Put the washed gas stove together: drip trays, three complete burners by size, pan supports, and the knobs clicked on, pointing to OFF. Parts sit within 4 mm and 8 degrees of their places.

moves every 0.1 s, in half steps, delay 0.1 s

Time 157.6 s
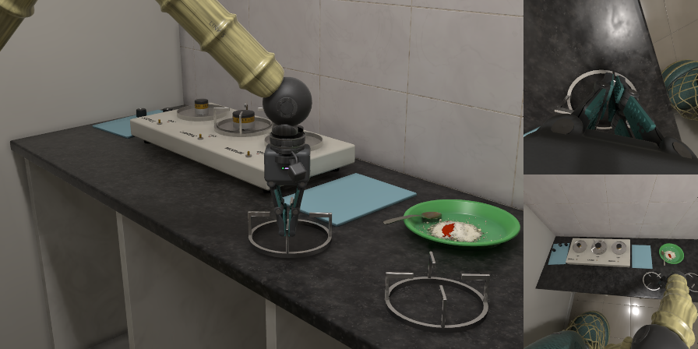C520 R508632551500600500401500510005e418494558

R503432579e474474543
R505440594e480480550
R503448599e484486553
R505452598e485488550
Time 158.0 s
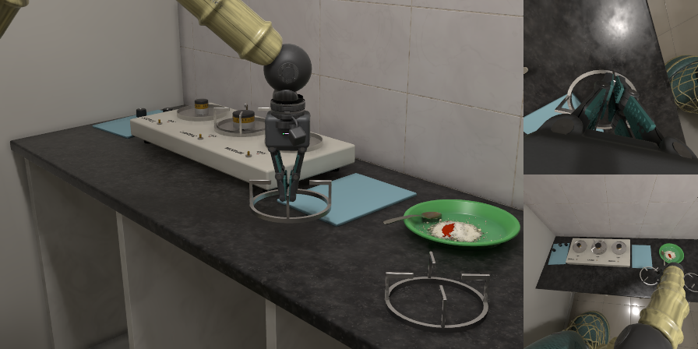C520 R509620563500600500401500510005e413489567

R507456597e487490551
R508456599e487492551
R504458601e489496550
R504462604e491500553
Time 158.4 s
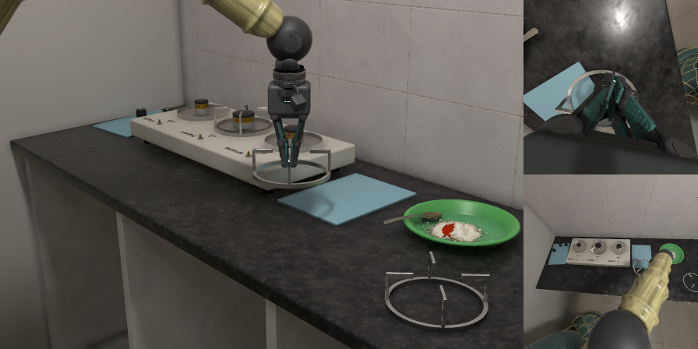C520 R511610587500600500401500510005e410487579

R505466603e493502552
R506468604e496504553
R506470604e496508553
R505468605e497510552
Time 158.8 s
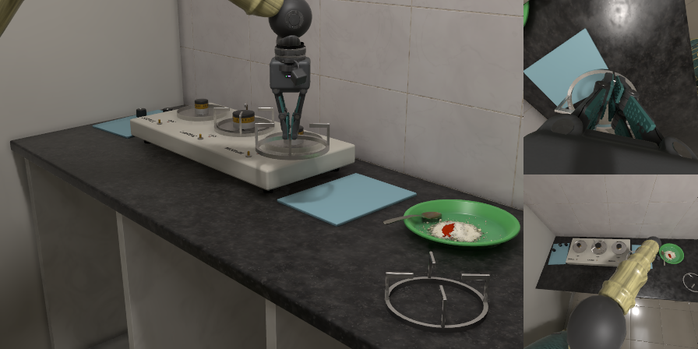C520 R512603606500600500401500510005e408487592

R506472607e498512554
R506480604e503516554
R505492605e507522556
R506502607e509528557
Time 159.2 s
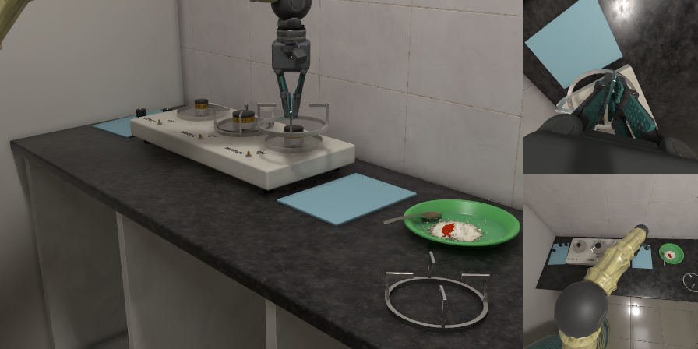C520 R514597632500600500401500510005e408490605

R504518601e513532555
R506536591502500499500e518538552
R503548563e520534539
R501550530e517522518
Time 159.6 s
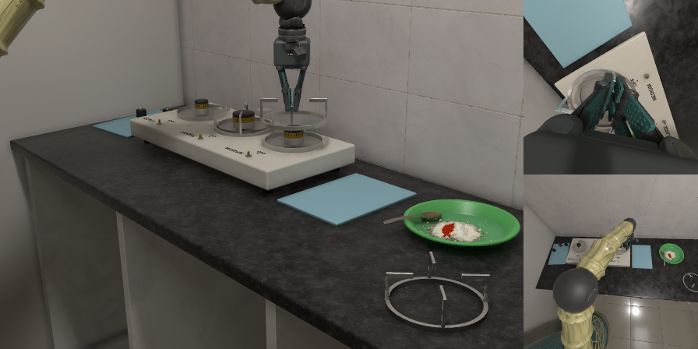C520 R515600651500600500401500510005e410498618

R499534503
hold
R499498498
hold
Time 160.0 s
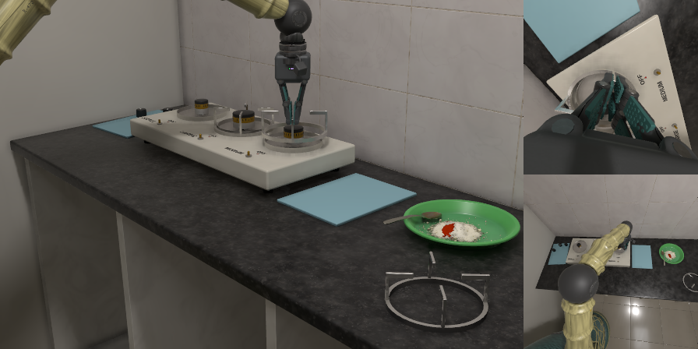C520 R516609657500600500401500510005e413501621

hold
R497504499
R495512498
R496516500
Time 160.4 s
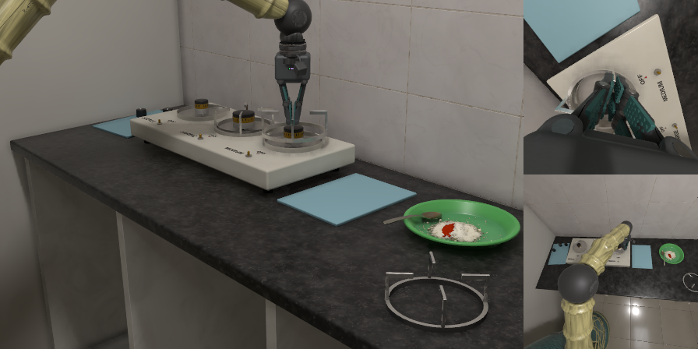C520 R516610657500600500401500510005e413501621

R498516501
R498516501
R497516499
R497514499
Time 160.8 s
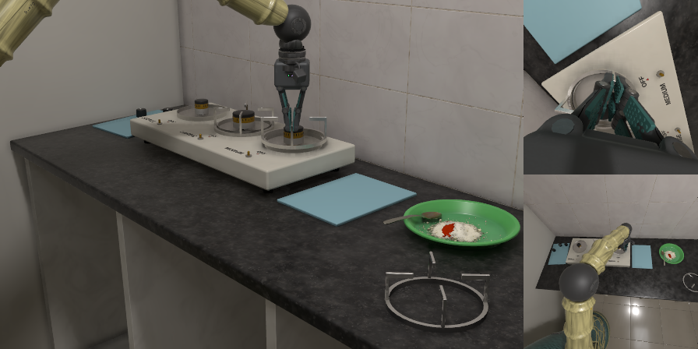C520 R516613657500600500401500510005e414502622

R498510501
hold
R500500500
hold
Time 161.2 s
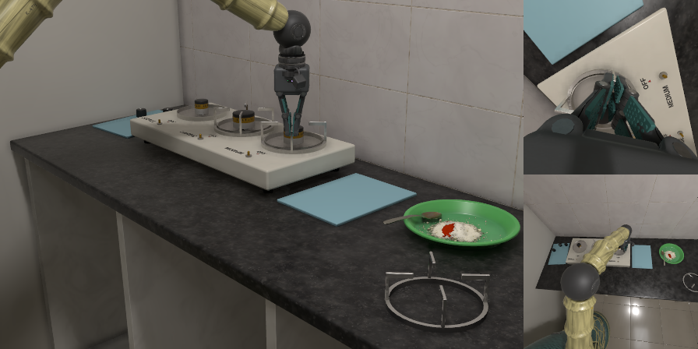C520 R516616657500600500401500510005e415503622

hold
R500502500500500500512
hold
hold
R498498501
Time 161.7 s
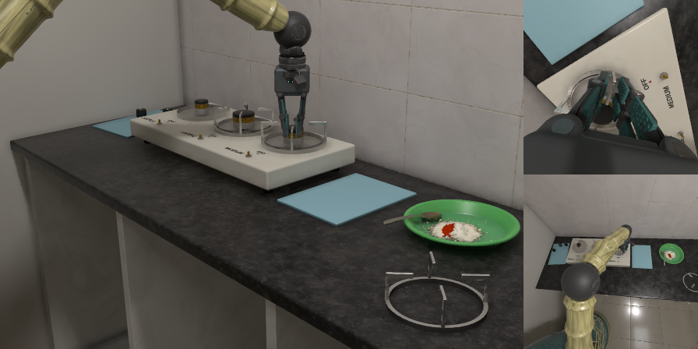C520 R516617657500600500401500510018e415503622

R497490499
R498478501
R498460501
R498438501
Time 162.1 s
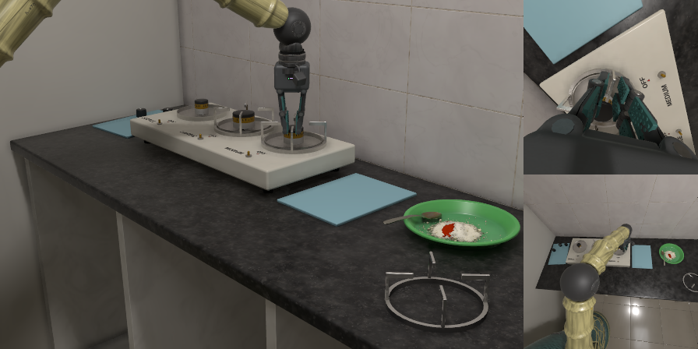C520 R516614657500600501401500510018e414503621

R497436499
R499450498
R502472499
hold
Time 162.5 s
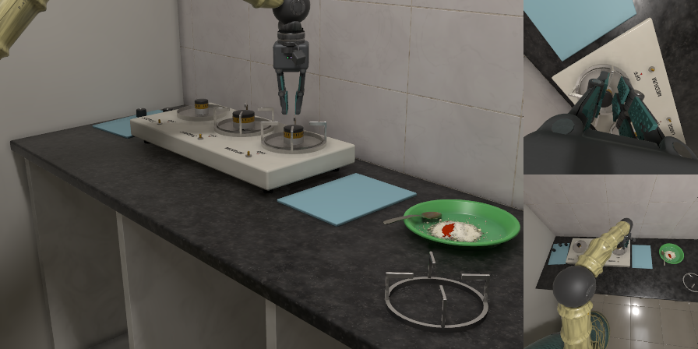C520 R515602657500600501401500510018e411499620

hold
hold
R498498501
B502500496
B507500484
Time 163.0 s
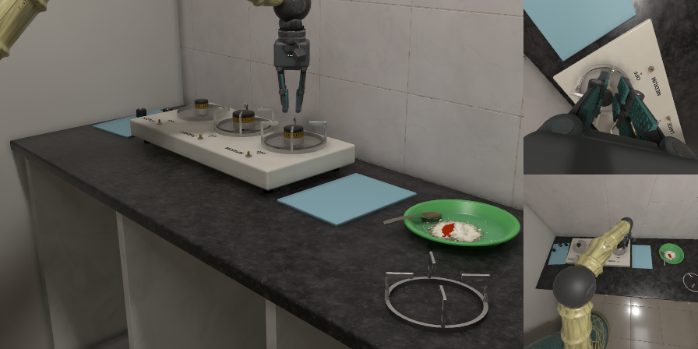C520 R516602657500600500401500510018e411498620

B514500467
R502502495 B521499452
B526499440
R502500495 B528498434
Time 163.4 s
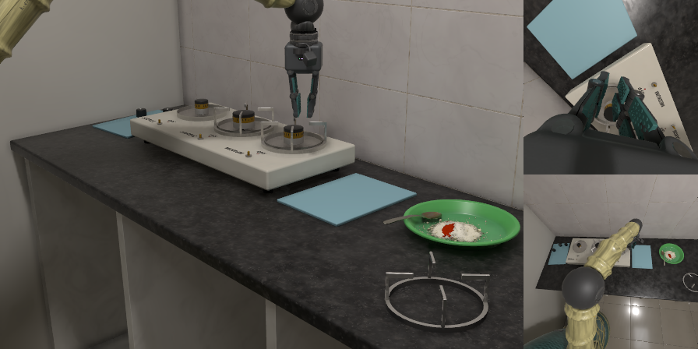C520 R524602640500600500402500519018e416498612

B529498432
B528498437
B524499445
R498498504 B519499457
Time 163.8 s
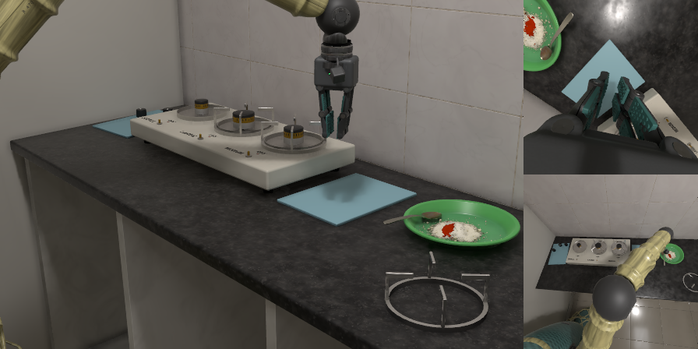C520 R536602603500600501407500536018e425498593

R496496505 B513499471
hold
R499498507
hold
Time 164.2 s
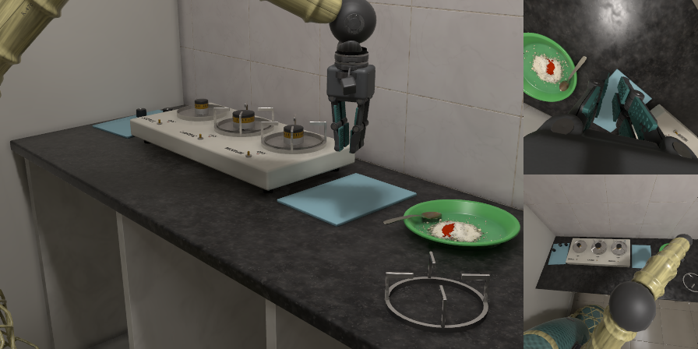C520 R540602580500600501411500546018e428498584

hold
hold
hold
hold
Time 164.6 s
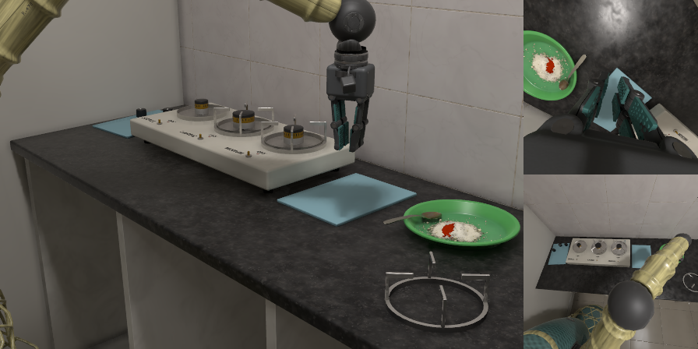C520 R540602581500600500411500546018e428498585

R499500498500500500503
R508506482500496500500
R518514460500494500500
R531524434500488500500
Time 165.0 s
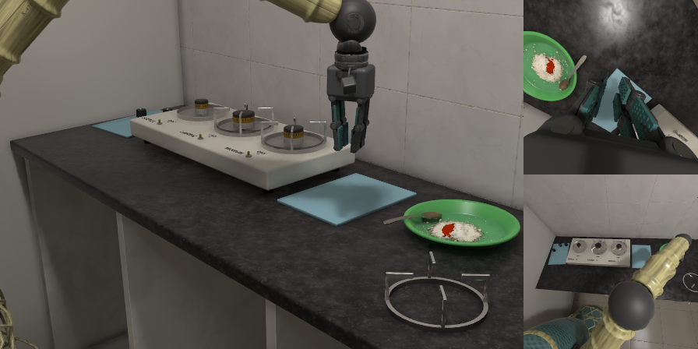C520 R540602579500600500411500545021e429499583

R541528415500484500500
R546532403500484500500
R545534401500484500500
R543534402499482498500
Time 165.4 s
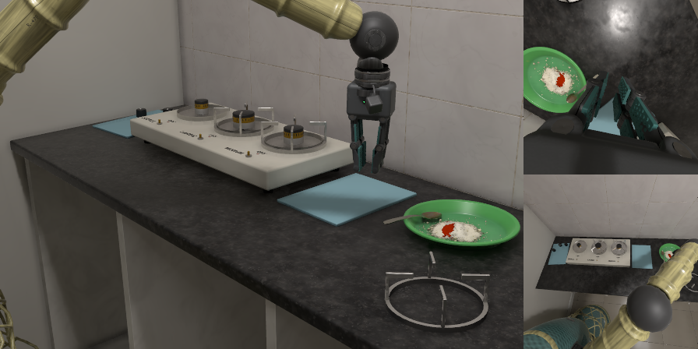C520 R549608562499600501407499536021e437506572

R544532404499482498500
R546532403499484498500e538560430
R546534403499484498500
R546534403499482498500
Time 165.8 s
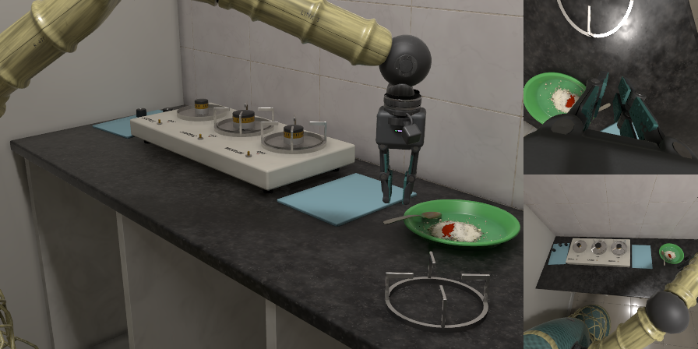C520 R558615541499600500403499524021e446518558

R543530409499484498500
R533524428499488498500
R521516449499492498500
R509506476499494498500
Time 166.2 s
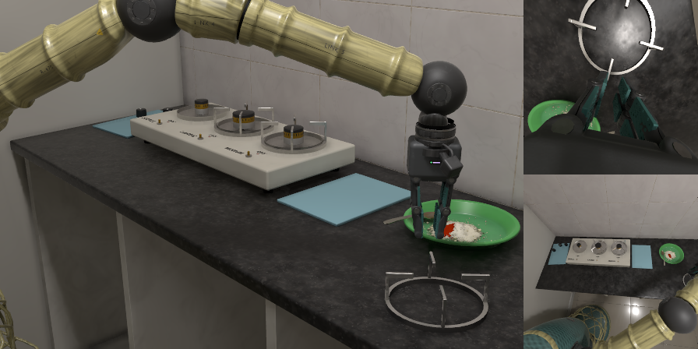C520 R567623521499600500401499512021e453534546

R502500495
hold
hold
hold
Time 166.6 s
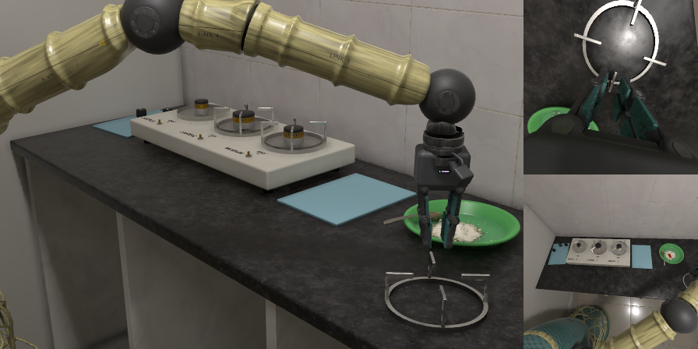C520 R569624517500600500400500510021e454537544

hold
R500500500
R500498504
hold
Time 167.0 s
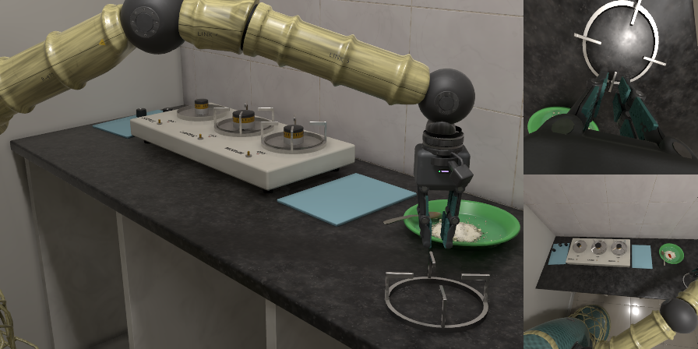C520 R569624517500600500400500510021e454537544

hold
hold
R497510499500502500500
R496520500
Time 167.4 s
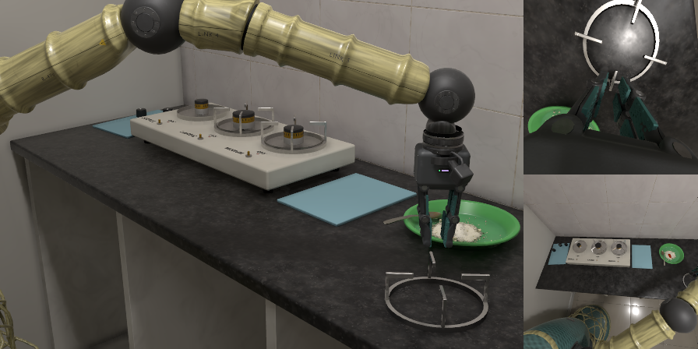C520 R569624518500600500400500510021e455537544

R494532501
R496538500
R497536499
R498528501
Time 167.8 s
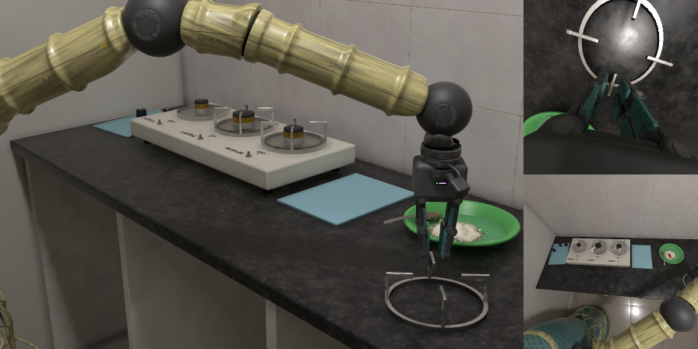C520 R568630518500600500401500511021e455539544

R498512501
hold
hold
hold
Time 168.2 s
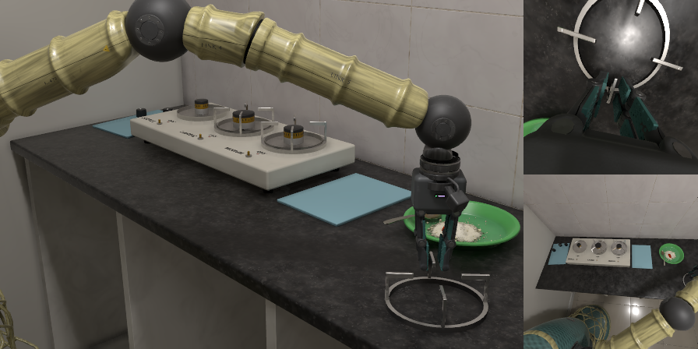C520 R568634518500600500401500511021e456540544

hold
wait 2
R498496504
hold
R498496501
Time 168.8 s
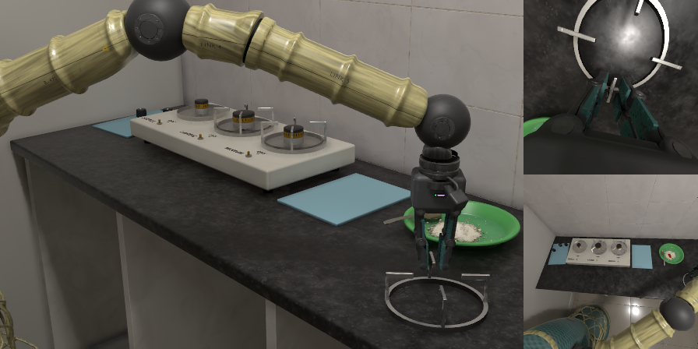C520 R568634518500600500401500511021e456540544

hold
hold
R498498501500500500479
hold
hold
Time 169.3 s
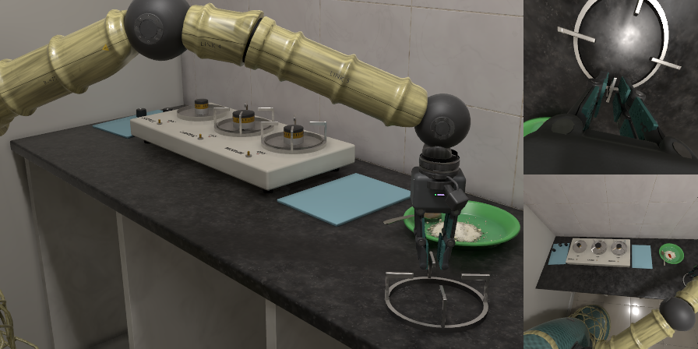C520 R568634518500600500401500511015e456540544

hold
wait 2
R499488503
R498468504
R487448521500498500500
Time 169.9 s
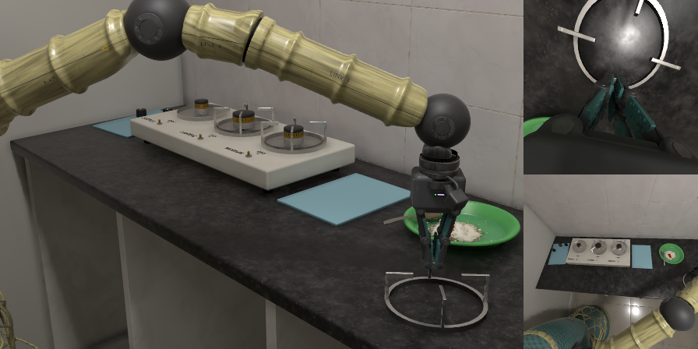C520 R568634518500600500401500510005e456540544

R470438552500490500500
R454440581497484499500
R446450595497482499500
R443458602498482501500e458428535
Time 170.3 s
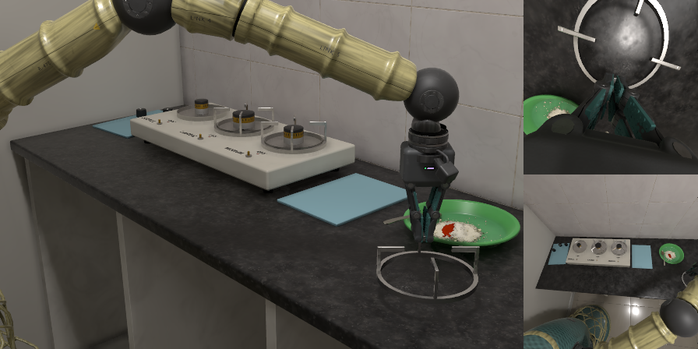C520 R563623527500600501400500504005e450526549

R442460600498482501500
R444464596498482501500
R448472591499482503500
R449478589499482503500
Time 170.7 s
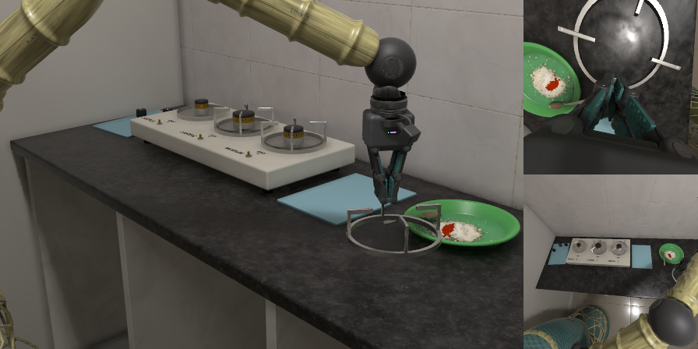C520 R551615549501600500400501491005e440511557

R448478594501482502500
R443470599500482500500e459454533
R442470597500482500500
R447474592498482501500
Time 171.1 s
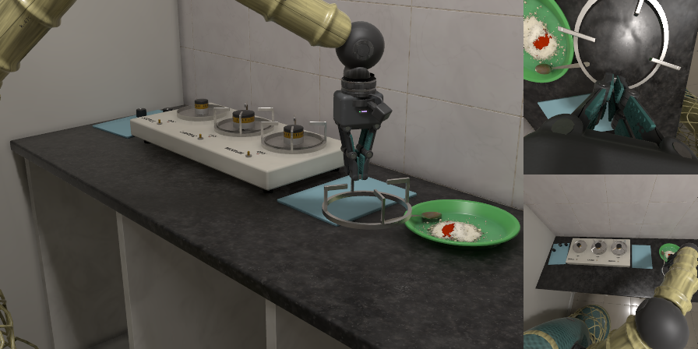C520 R542611565500600500402500479005e431500565

R446478595498482501500
R445476598498480501500
R445472598500480500500
R445472593500482500500e462472531
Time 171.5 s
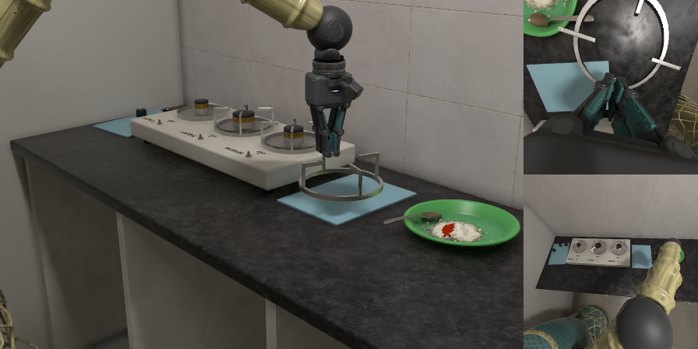C520 R529606589500600500407500464005e423492574

R448474594500482500500
R448476594500482500500
R445474598500482500500
R444474596498482501500
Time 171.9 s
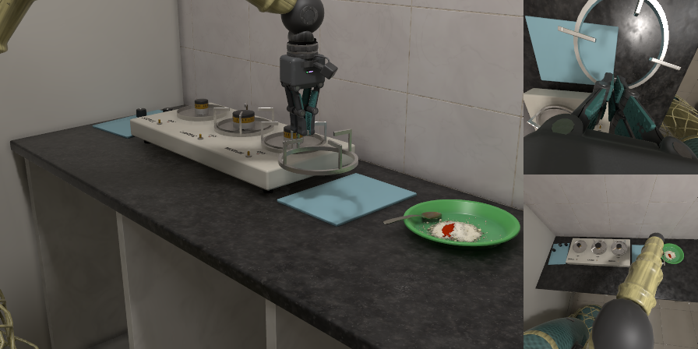C520 R517601609500600500413500451005e414487582

R445474593500482500500e466484533
R448476594500482500500e467484530
R446476595500482500500e467486535
R446480595500482500500e469490538
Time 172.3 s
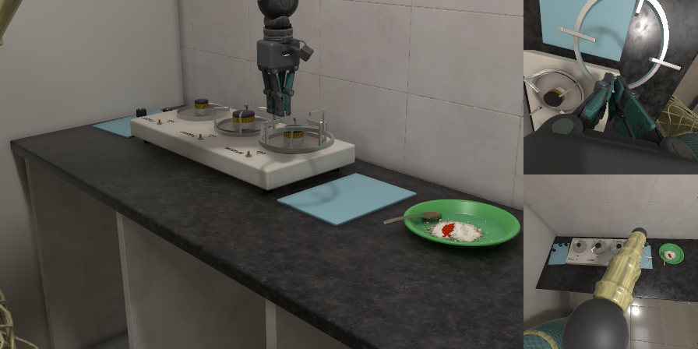C520 R507596628500600500419500441005e407483590

R446486595500480500500e471492537
R446490595500480500500e474496540
R444494596500482500500e475498542
R444496596499482498500e476500543
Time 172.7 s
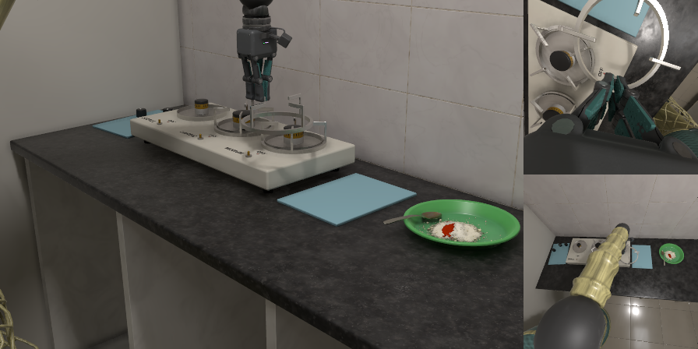C520 R494593651500600500430500429005e401481598

R443496599499482498500
R445498598500482500500
R446500595500482500500
R448498594500480500500
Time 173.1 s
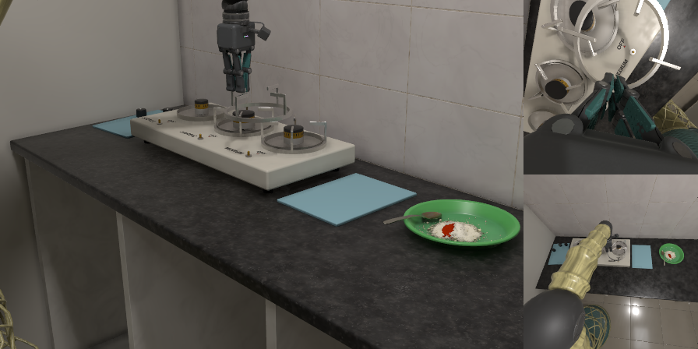C520 R482593672500600500440500420005e396482608

R445496598500480500500
R443498599502482499500e485512543
R445500598502482499500e485512543
R446498595500482500500e484514546
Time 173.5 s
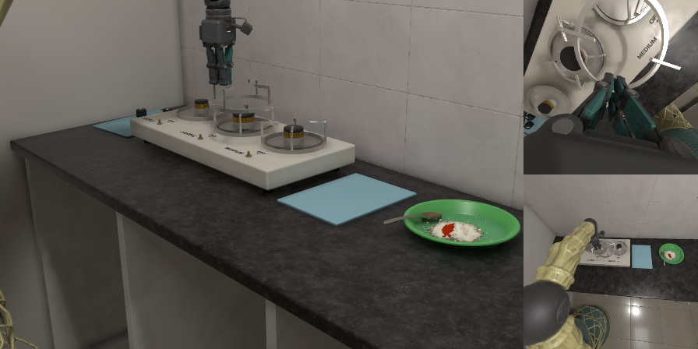C520 R472593691499600500451499413005e392484618

R444498596500482500500e489518545
R444498596499480498500e508522530
R446498595501480497500e511524531
R448500594502482499500e514526533
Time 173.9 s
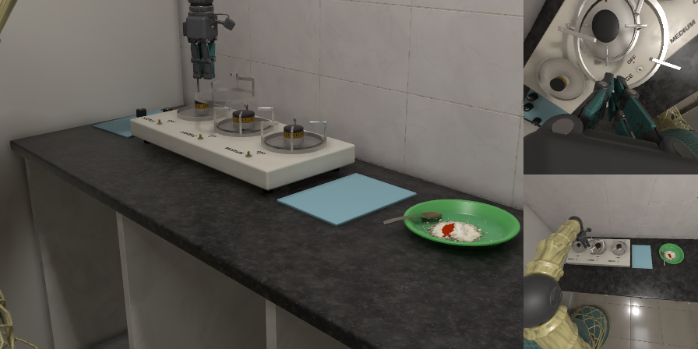C520 R458593714500600499465499406005e391488627

R445500598503482501500e516530537
R445506598500482500500e523538540
R446516595500482500500e528544542
R449530589502482499500e536550539
